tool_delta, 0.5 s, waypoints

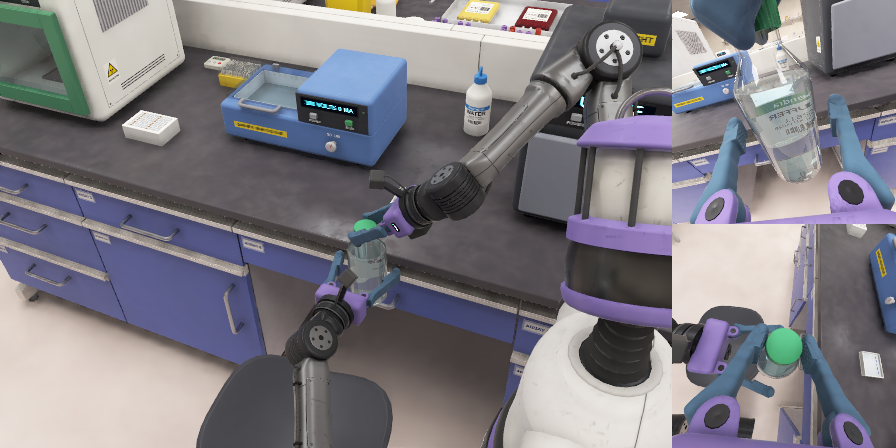R 6 752 863, -67 64 37, 49 0 87, 39. L 5 847 861, 46 5 89, 89 0 -46, 100. Camera 964, -4 65 76, 100 6 0

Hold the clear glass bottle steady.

R501492498502500498489 L500500500
